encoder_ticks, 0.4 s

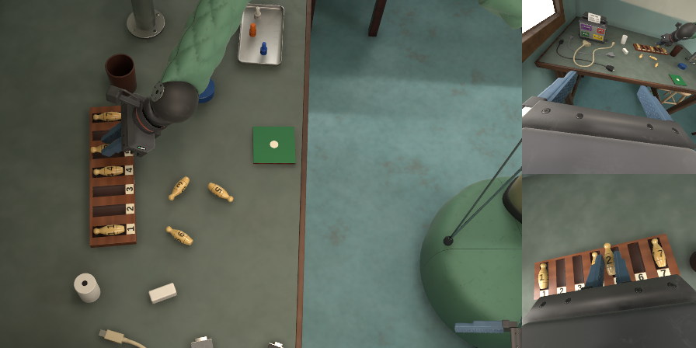R joints -27 111 -2 98 -127 43 89, 733 -829 62, 49 -49 -72, -70 -71 0, 18. L joints 37 22 -32 127 -131 68 6, 699 -49 207, 52 -78 -35, -83 -55 0, 110. Torso joints 566. Camera 1127 -171 1351, -37 -26 -89, -63 77 4
1739,3313,2028,3161,599,2533,3063,18,2475,2294,1688,3495,557,2820,2115,110,566

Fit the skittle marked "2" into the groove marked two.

1630,3384,2122,3151,626,2543,3120,13,2475,2294,1687,3495,557,2819,2114,110,566
